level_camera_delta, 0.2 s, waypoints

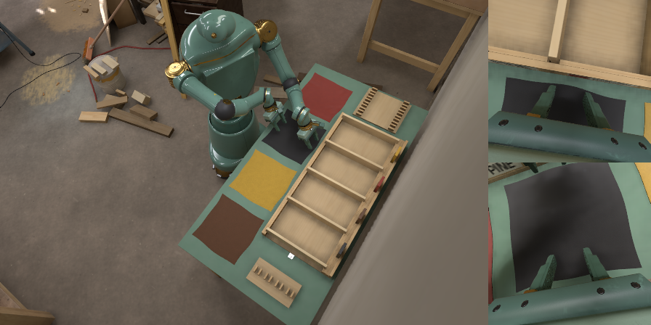R 49 1563 1015, 38 88 -29, -61 0 -79, 50. L 207 1561 897, 32 91 -25, -61 0 -79, 50. Base. Camera 2396, -8 89 45, 100 9 0

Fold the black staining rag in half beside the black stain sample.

R497513502500500500500 L500512501500500500500
